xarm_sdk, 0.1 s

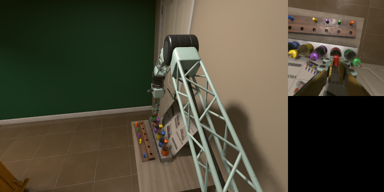R 1001 -71 229, 0 0 -100, 100 0 0, 14. Base. Camera 67 195 967, 84 -14 -52, -16 -99 0
arm.set_servo_cartesian([1001.4, -71.5, 229.4, 179.8, 0.2, 89.9])
arm.set_gripper_position(70)
base.move(0.0, 0.0, 0.0)

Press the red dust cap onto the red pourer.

arm.set_servo_cartesian([1000.4, -71.3, 228.4, 179.8, 0.1, 89.9])
arm.set_gripper_position(192)
base.move(0.1, -0.1, 0.0)
